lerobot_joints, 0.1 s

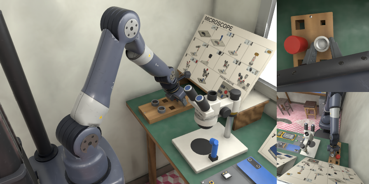R joints -18 41 96 -13 13 19, 570 155 44, 48 10 -87, 20 -98 0, 33. Torso joints 408. Base. Camera -2 -611 766, 34 75 -57, 89 -45 -6
{"j1.pos": -18.1, "j2.pos": 41.2, "j3.pos": 96.3, "j4.pos": -13.1, "j5.pos": 13.3, "j6.pos": 18.5, "grip.pos": 30, "t1.pos": 407.9, "forward.pos": 0.0, "left.pos": 0.0, "turn_left.pos": 0.0}

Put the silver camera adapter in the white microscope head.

{"j1.pos": -18.1, "j2.pos": 39.2, "j3.pos": 96.1, "j4.pos": -11.2, "j5.pos": 15.4, "j6.pos": 16.5, "grip.pos": 0, "t1.pos": 408.0, "forward.pos": 0.0, "left.pos": 0.0, "turn_left.pos": 0.0}
